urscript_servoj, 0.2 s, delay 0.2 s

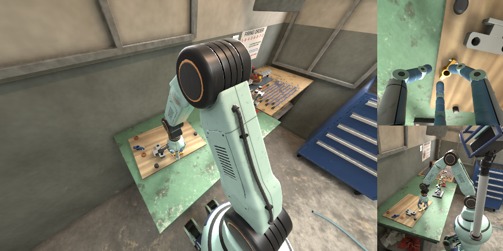R joints 2 21 121 0 29 24, 384 -18 68, -1 -1 -100, 90 -44 -1, 39, tips 0 -27 146, 24 14 146, -24 14 146. Torso joints 241. Base. Head -37 47. Camera 38 162 709, 55 -42 -73, -61 -80 0
servoj([0.0399, 0.3723, 2.1168, -0.0030, 0.4983, 0.4187])
rq_move(186)
set_thumb([0.000, -0.027, 0.146])
set_index([0.024, 0.014, 0.146])
set_middle([-0.024, 0.014, 0.146])
set_torso([0.241])
set_base([0.000, 0.000, 0.0000])
set_head([-0.6515, 0.8147])

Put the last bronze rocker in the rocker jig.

servoj([0.0437, 0.3716, 2.1191, 0.0072, 0.4957, 0.4075])
rq_move(178)
set_thumb([0.000, -0.018, 0.146])
set_index([0.033, 0.019, 0.146])
set_middle([-0.033, 0.019, 0.146])
set_base([0.000, 0.000, -0.0003])
